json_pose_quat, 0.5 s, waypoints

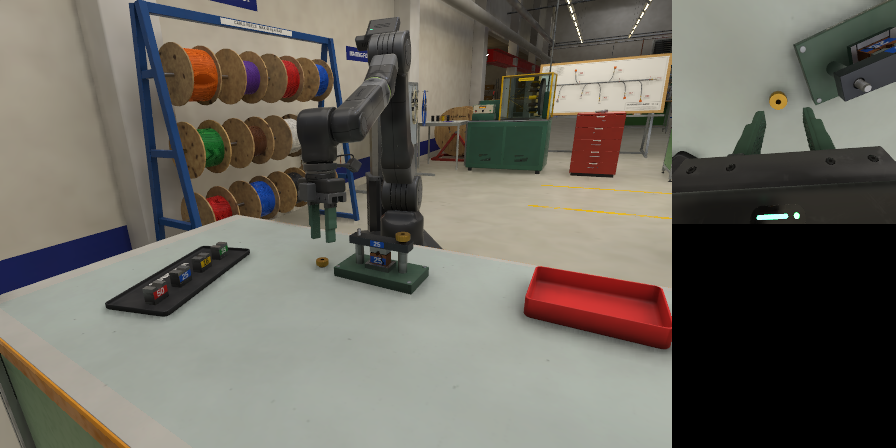R 486 -279 994, 12 -2 -99, 83 56 9, 44. Base. Camera 1241 -298 1257, -95 6 -30, 8 100 -5
{"arm": {"position": [0.486, -0.279, 0.994], "rotation": [0.058, 0.470, 0.881, 0.018], "gripper": 0.044}, "base": [0.000, 0.000, 0.000]}

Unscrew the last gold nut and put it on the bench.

{"arm": {"position": [0.538, -0.199, 1.062], "rotation": [0.116, 0.819, 0.554, 0.098]}}
